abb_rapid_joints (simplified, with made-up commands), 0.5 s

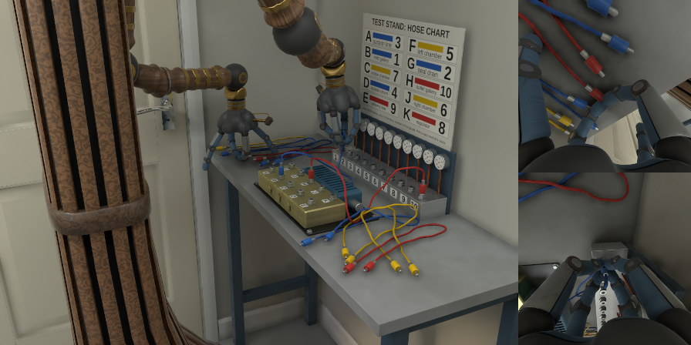R joints -21 38 -41 48 16 -74 98, 664 192 929, 16 -1 -99, 69 -71 12, 8, tips 0 -14 179, 13 0 179, 1 13 179, -14 3 178. L joints 12 -16 9 99 3 -83 71, 383 379 843, 1 0 -100, 4 -100 0, 0, tips 0 8 161, 132 0 168, 0 -9 161, -120 0 175. Torso joints 678. Camera -202 -1204 1485, 35 86 -38, 92 -39 -3
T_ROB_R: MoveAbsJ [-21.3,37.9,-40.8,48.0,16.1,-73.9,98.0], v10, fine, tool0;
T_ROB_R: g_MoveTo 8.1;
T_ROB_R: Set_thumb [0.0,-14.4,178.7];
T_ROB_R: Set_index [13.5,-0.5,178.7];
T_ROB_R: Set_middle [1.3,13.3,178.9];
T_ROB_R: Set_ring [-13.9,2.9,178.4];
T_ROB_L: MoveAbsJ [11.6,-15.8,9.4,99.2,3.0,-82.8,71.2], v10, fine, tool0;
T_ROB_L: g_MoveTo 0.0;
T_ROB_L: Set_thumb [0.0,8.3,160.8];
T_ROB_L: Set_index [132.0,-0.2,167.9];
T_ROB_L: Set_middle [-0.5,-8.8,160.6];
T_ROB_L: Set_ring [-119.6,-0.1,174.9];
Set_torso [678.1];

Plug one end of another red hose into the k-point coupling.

T_ROB_R: MoveAbsJ [-20.5,37.5,-40.7,50.5,15.7,-75.9,97.9], v30, fine, tool0;
T_ROB_R: g_MoveTo 61.0;
T_ROB_R: Set_thumb [0.0,-36.5,178.5];
T_ROB_R: Set_index [37.1,0.4,178.6];
T_ROB_R: Set_middle [-0.6,44.5,178.7];
T_ROB_R: Set_ring [-43.7,-0.6,179.2];
T_ROB_L: MoveAbsJ [11.4,-17.6,8.8,107.8,4.0,-89.2,70.4], v150, fine, tool0;
T_ROB_L: Set_thumb [0.0,0.3,154.8];
T_ROB_L: Set_index [116.0,-0.2,176.3];
T_ROB_L: Set_middle [-0.5,5.2,150.7];
T_ROB_L: Set_ring [-112.1,-0.1,178.7];
